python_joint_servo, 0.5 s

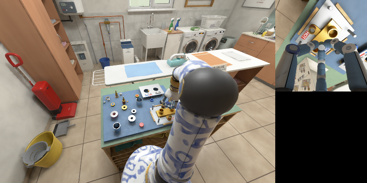R joints 24 7 -6 115 1 57 -42, 385 -179 153, 1 0 -100, 98 21 1, 14, tips 0 -14 146, 14 7 146, -12 8 146. Torso joints 507. Base. Camera 20 130 686, 71 -18 -68, -25 -97 0
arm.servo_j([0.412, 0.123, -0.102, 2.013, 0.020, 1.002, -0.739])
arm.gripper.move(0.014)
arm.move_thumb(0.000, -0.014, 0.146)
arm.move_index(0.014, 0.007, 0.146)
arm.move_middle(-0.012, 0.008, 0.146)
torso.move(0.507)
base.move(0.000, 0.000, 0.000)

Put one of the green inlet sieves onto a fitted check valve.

arm.servo_j([0.459, 0.187, -0.144, 2.100, 0.033, 0.858, -0.746])
arm.gripper.move(0.000)
arm.move_thumb(0.000, -0.010, 0.145)
arm.move_index(0.009, 0.005, 0.144)
arm.move_middle(-0.008, 0.004, 0.144)
